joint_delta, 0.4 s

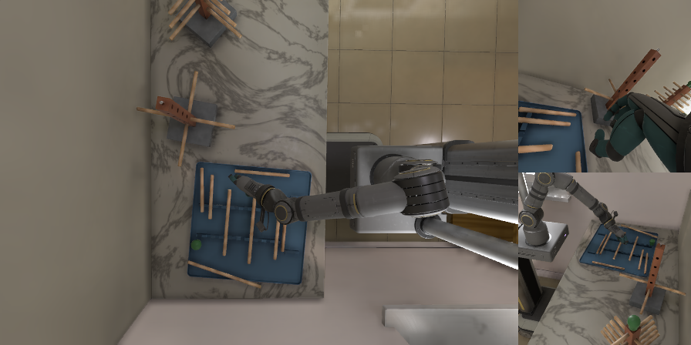R joints -2 22 11 114 92 -35 -49, 558 24 167, 29 2 -96, 72 -66 20, 10, tips 15 23 90, 14 56 91, 5 36 63. Torso joints 570. Base. Camera 519 -45 1106, -3 3 -100, -100 0 3

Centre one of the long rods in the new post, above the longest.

R470491525530413566454500t500499500i500500500m500500501 B500500500
